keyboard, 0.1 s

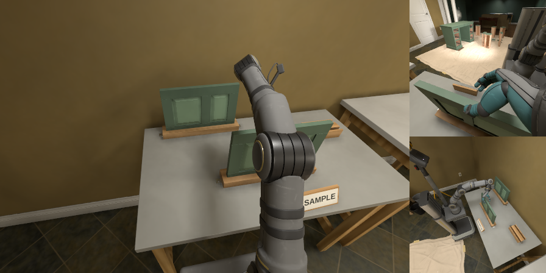R 268 374 479, 62 75 24, 17 17 -97, 44, tips 12 11 104, 18 68 105, 3 68 105. Base. Camera 661, 0 67 74, 100 0 0

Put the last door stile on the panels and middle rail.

> d3 r12 s19 z6 thumb 0 3 0 index 0 -3 0 middle 0 -3 0
